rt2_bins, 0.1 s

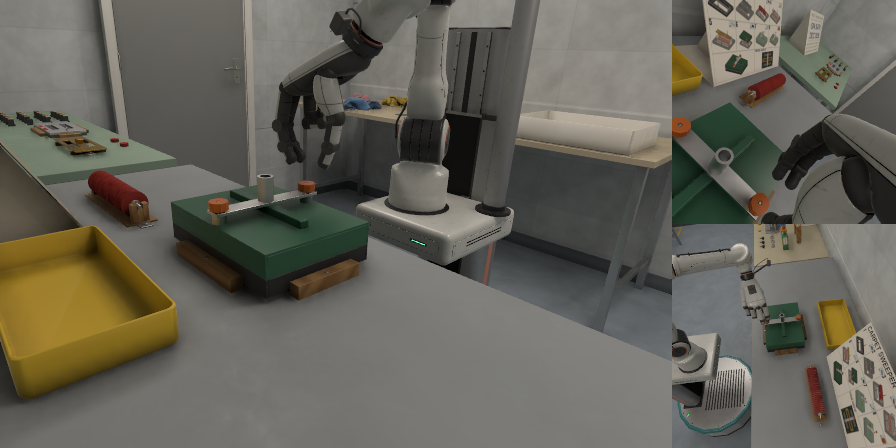R 513 92 977, 1 0 -100, 19 -98 0, 42, tips 22 35 176, 33 98 178, 8 98 178, -14 57 94, -30 56 85. Camera 1016 686 1145, -65 -67 -35, -73 68 4

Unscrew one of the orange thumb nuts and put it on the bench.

0 129 128 127 128 128 102 177 128 128 128 128 128 128 128 128 128 128 128 128 128 128 128
